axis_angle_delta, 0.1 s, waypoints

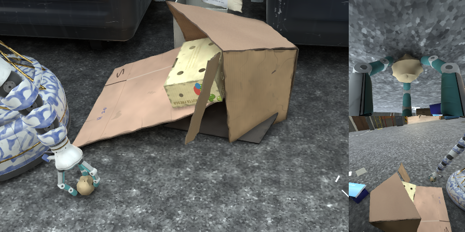R 383 -308 32, 33 -14 -93, 77 62 18, 68, tips 0 -41 147, 37 21 146, -37 21 146. Camera 654 -1268 1034, 2 79 -62, 100 -5 -3

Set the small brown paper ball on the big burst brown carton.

position: 0.0 -0.1 -0.4; rotation: -0.22 0.94 -0.24 0.2; gripper: 6.2; thumb: 0.0 0.4 -0.1; index: -0.5 -0.3 -0.1; middle: 0.5 -0.3 -0.1
